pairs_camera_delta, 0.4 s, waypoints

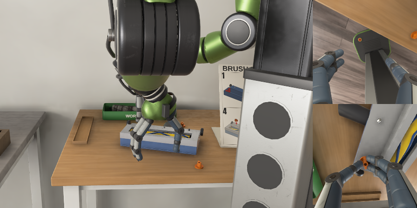R -58 47 1223, -3 97 22, 22 22 -95, 6, tips 0 -12 145, 12 12 147, -12 11 148. L 3 118 857, -4 96 28, 90 -8 42, 92, tips 0 55 146, 12 -54 147, -12 -54 147. Base. Camera 474, 3 -96 -29

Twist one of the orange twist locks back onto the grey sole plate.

R: position x=+2 y=+4 z=+1 rotation rx=+0.0 ry=+0.0 rz=+0.1 grip=-6 thumb thumb_x=+0 thumb_y=+19 thumb_z=-10 index index_x=+0 index_y=-17 index_z=-8 middle middle_x=+0 middle_y=-18 middle_z=-8 | L: position x=+0 y=+0 z=+0 grip=+1 thumb thumb_x=+0 thumb_y=+0 thumb_z=+0 index index_x=+0 index_y=-1 index_z=+0 middle middle_x=+0 middle_y=-1 middle_z=+0 | base forward=+0 left=+0 turn_left=+0.0
